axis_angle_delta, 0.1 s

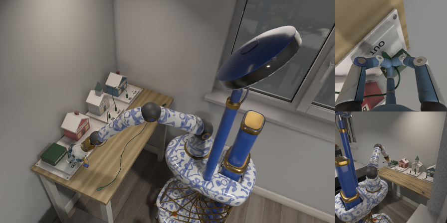R 651 426 69, 57 35 -74, 63 40 67, 1, tips 0 -7 130, 8 3 133, -9 3 133. Base. Camera -134 962 1277, 29 -67 -68, -88 -47 9

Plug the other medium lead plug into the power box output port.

position: -0.1 -0.1 -0.2; gripper: 0.0; thumb: 0.0 0.6 -0.4; index: -1.6 -0.8 -1.2; middle: 1.5 -0.6 -1.2
base: 0.0 0.0 0.0
